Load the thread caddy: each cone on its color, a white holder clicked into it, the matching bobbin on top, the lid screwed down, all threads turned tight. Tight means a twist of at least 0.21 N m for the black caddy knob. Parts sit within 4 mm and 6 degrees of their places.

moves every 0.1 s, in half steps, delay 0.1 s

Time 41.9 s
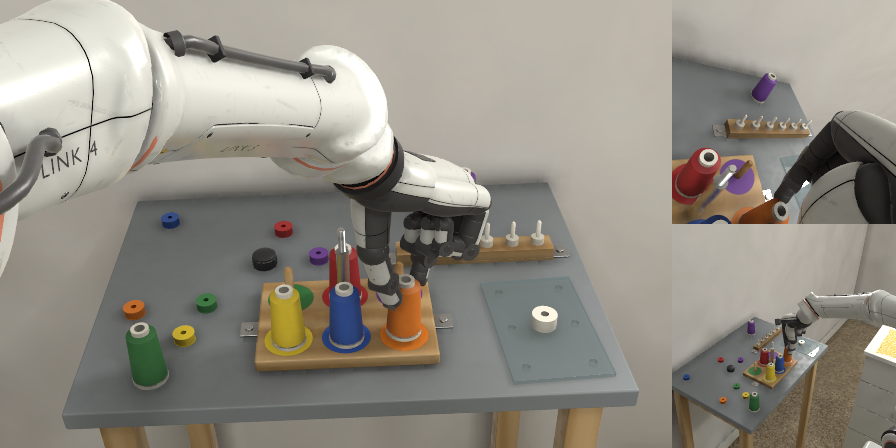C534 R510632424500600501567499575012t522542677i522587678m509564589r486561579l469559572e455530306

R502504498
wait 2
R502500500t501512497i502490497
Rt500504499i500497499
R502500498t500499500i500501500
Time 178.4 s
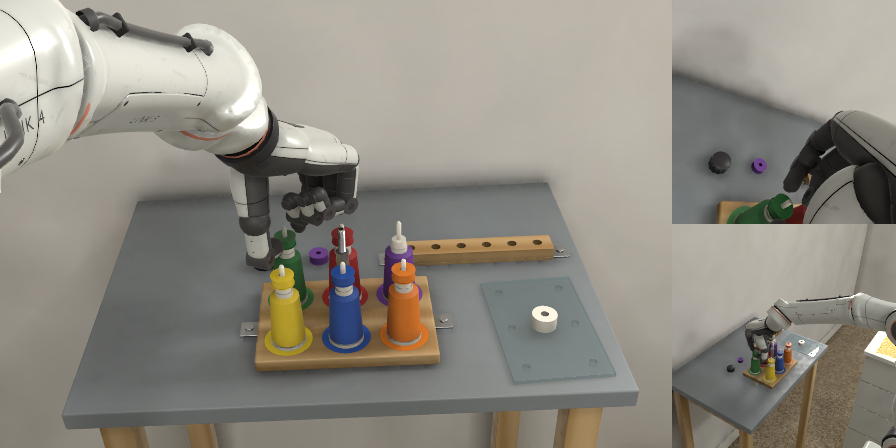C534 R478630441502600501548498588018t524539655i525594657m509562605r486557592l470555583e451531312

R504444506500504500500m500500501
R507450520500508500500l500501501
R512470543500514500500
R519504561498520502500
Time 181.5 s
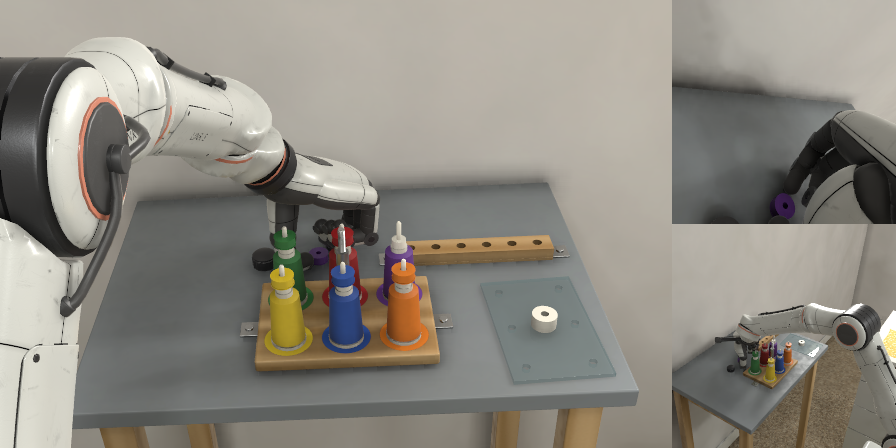C534 R486655465501600500572499569012t524543655i525591656m509562605r486557594l470556584e454548344

Rt500501500
Rt500497500i500500501
Rt500501499i500498499m500500499r500500499l500500499
Rt501504498i501496498m500500495r500500496l501500496
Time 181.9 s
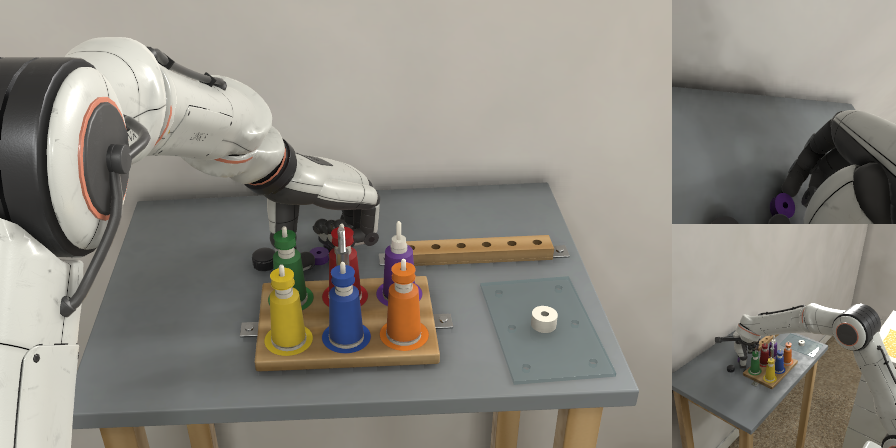C534 R486655465501600500572499569010t524543655i525588656m509562605r486557594l470556584e454548344

Rt501508497i501492497
Rm500500495r500500496l501501496
Rm500500496r500500496l501501496
R500496498t500507498m500500496r500500496
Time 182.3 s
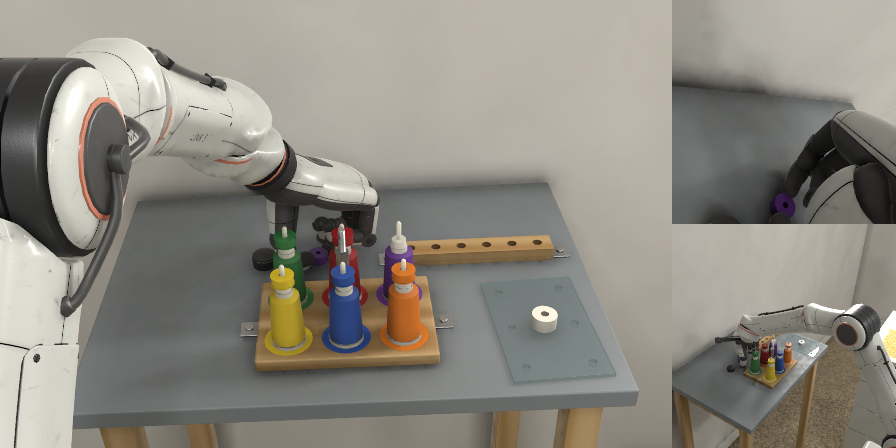C534 R486655465501600500572499569007t525545654i525586655m509562600r486557590l470556580e454548344

R500480498m500500496r500501496l500501497
R500458498i501493498m500500496r500501496l500501497
R502432498502498500500m500500496r499501496l500501497
R504414494500496500500m500500496r499501496l500501497
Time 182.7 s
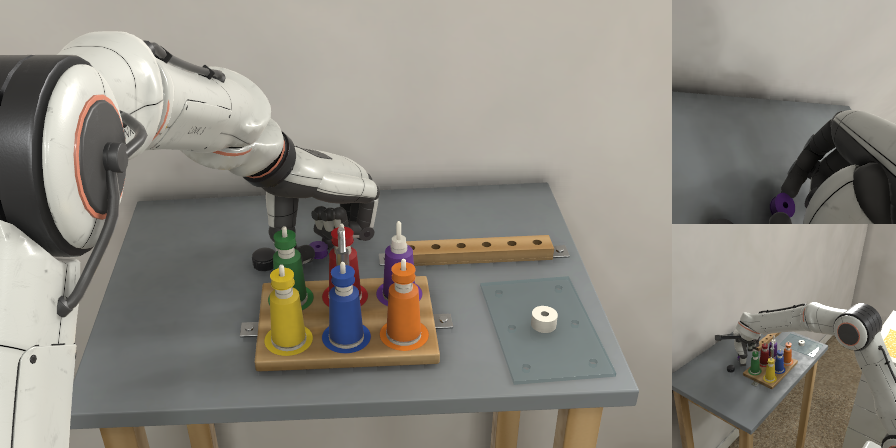C534 R486651465501600500572499569007t525545654i525586656m509562595r486558585l470558576e454546343

R515404485500492500500m500501496r499501497l500501497
R525408475500490500500
R538416464500488500500m500502498r500502498l500501499
R545424454500486500500
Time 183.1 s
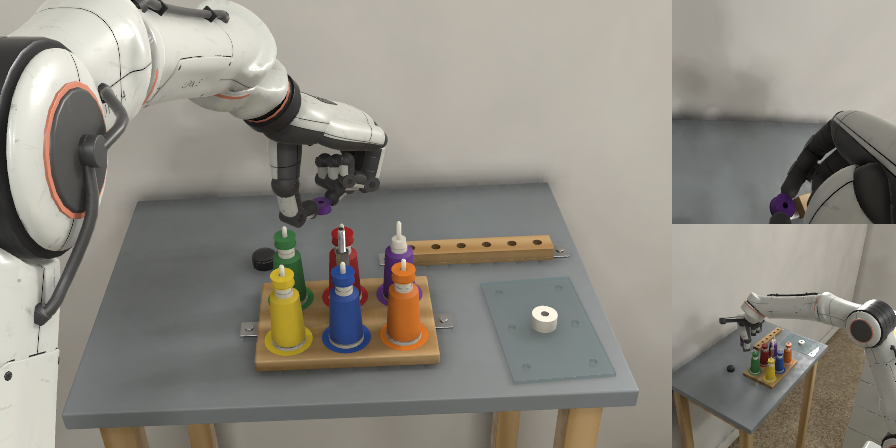C534 R488632462502600501569498573007t525545654i525586656m509563590r486559581l469559573e454541335

R553438447500486500500
R559448441500486500500
R562470439500488500500
R559488441500490500500
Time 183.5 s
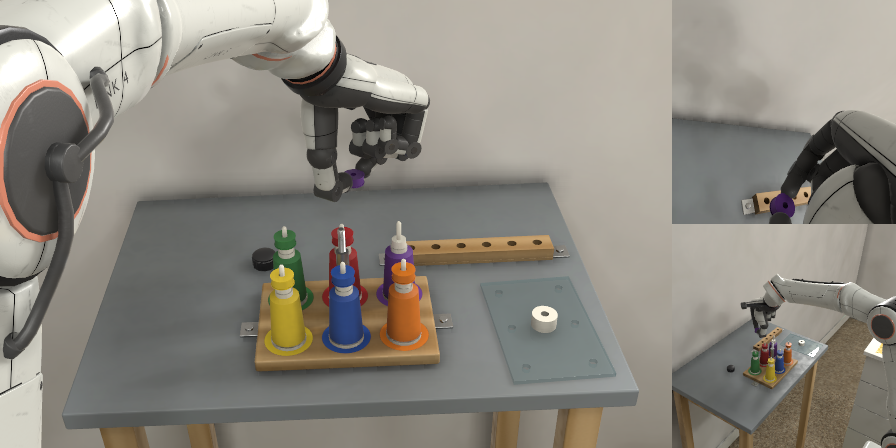C534 R499619451502600502560498580008t525545654i525586656m509564589r486560580l469560572e457535322

R545514454500492500500
R530528470
R515530485498498500500
R504522494
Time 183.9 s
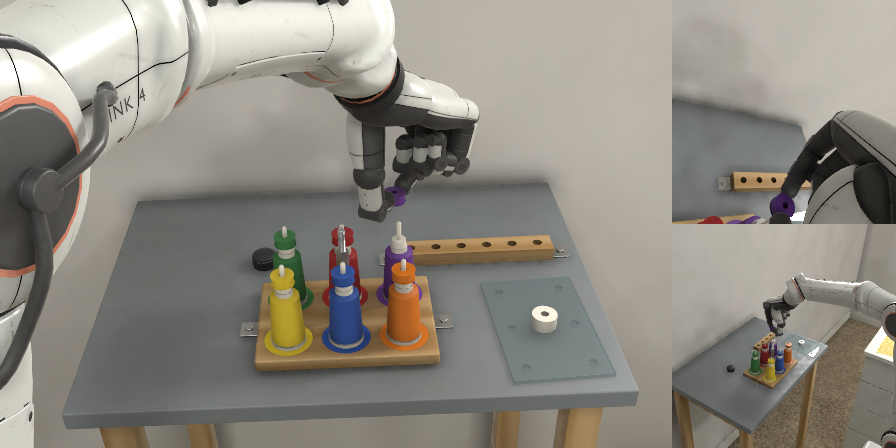C534 R509620442501600503555497583008t525545654i525586656m509564589r486560580l469560572e458533316

hold
R498502498
hold
R500500498
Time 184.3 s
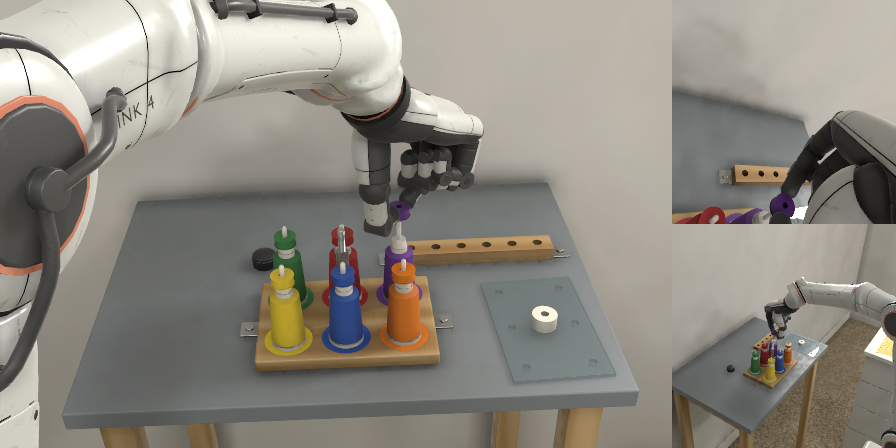C534 R510623441501600502555498583008t525545654i525586656m509564589r486560580l469560572e458533316

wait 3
R498500498
R498504498
R500508498
R500510498
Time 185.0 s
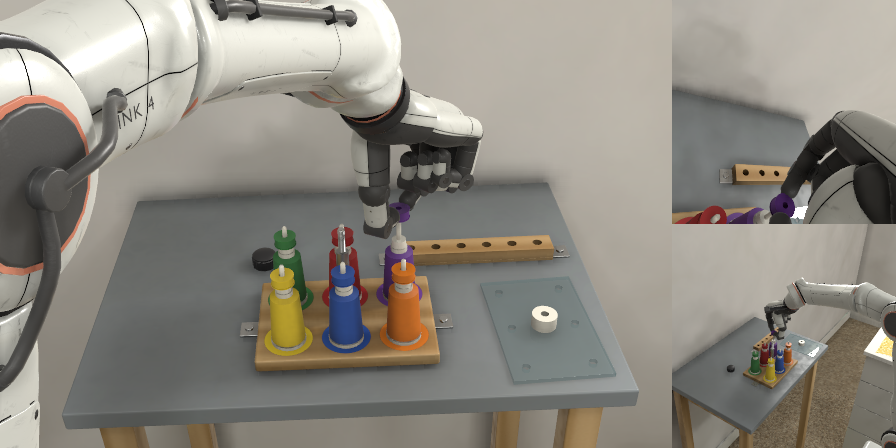C534 R510624441502600502555498583008t525545654i525586656m509564589r486560580l469560572e459533316

R500510498
R500508498
R500508498
R500510498
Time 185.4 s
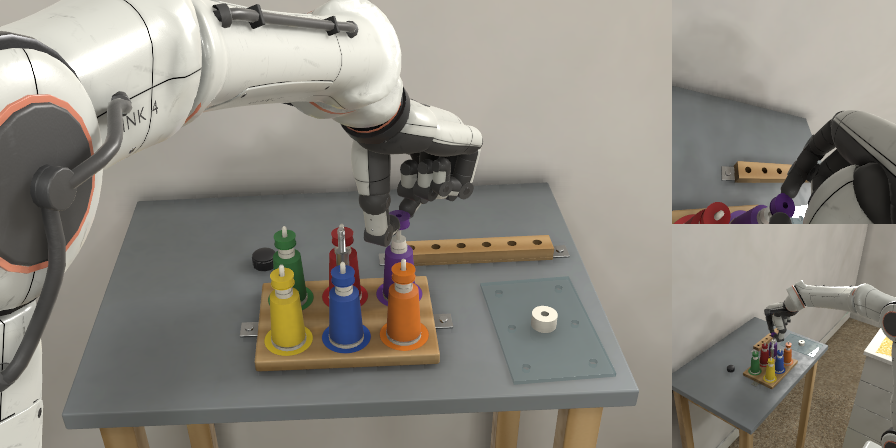C534 R510627441502600502555498583008t525545654i525586656m509564589r486560580l469560572e459533317

R500510498
R500510498
R498510498i502492496r500501499
R498510498
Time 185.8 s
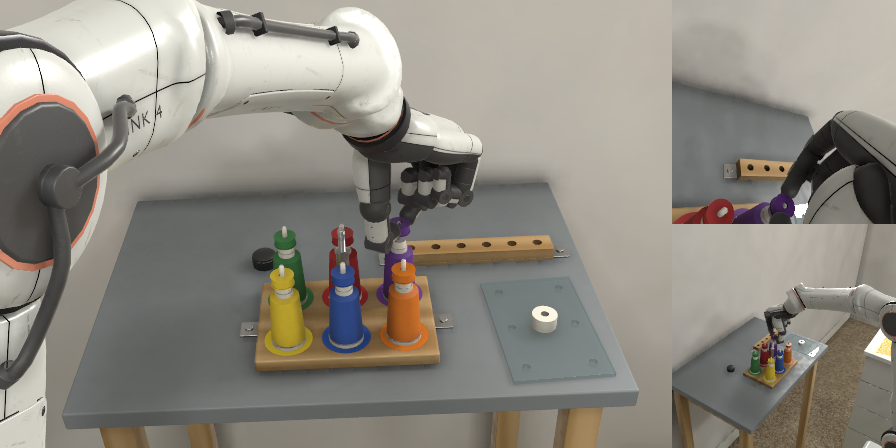C534 R510629441502600502555498583008t525545654i525586656m509564589r486560580l469560572e459534318

R500508498
R500506498
hold
hold
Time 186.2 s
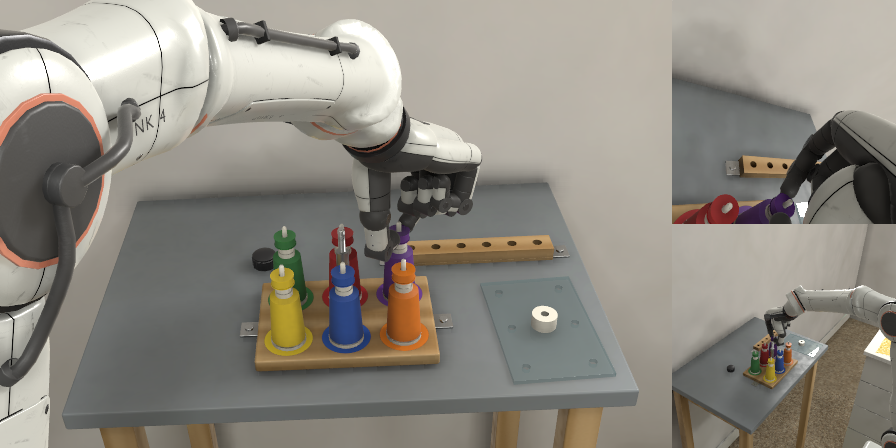C534 R510632441501600501555498583008t525545654i526585656m509564589r486561579l469560572e459534318

Rt500505499i500495498
Rt500502499i500498499
Rt500499500i500501500
Rt500499500
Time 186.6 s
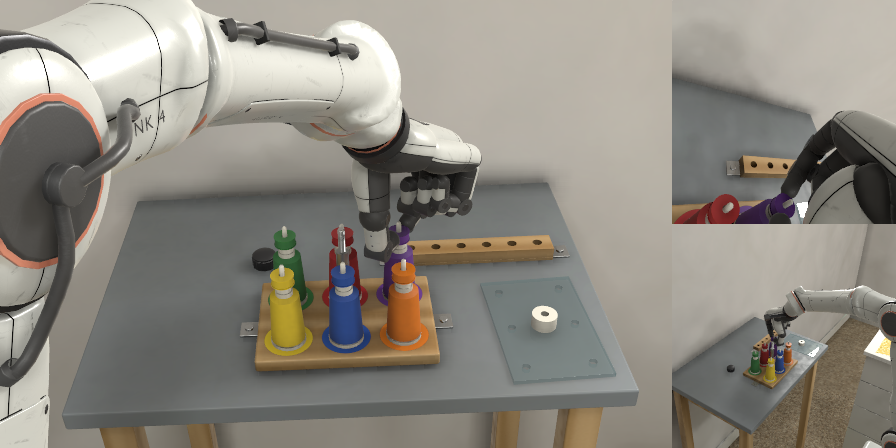C534 R510631441502600502555498583009t525545654i525586656m509564589r486561579l469560572e459534318

Rt500498500i500502500
Rt500498500i500502500
Rt500494500i500507500m500499502r500499502l500499502
Rt500493500i499508500m500499508l500500504
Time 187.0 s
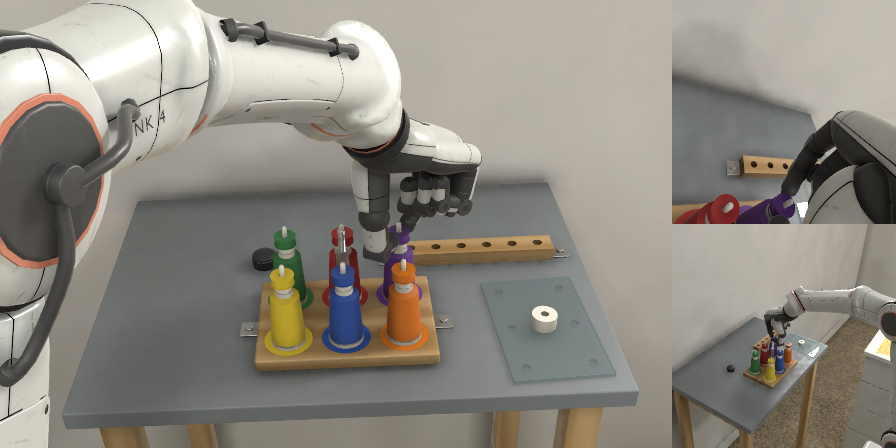C534 R510632441502600502555498583012t524542654i526588656m509564589r486561579l469560572e459534318

Rt499495500m500497511r500497509l500498505
Rm500498511r500498506l501497508
Ri499501500m500499508
Rr500500503l501500504
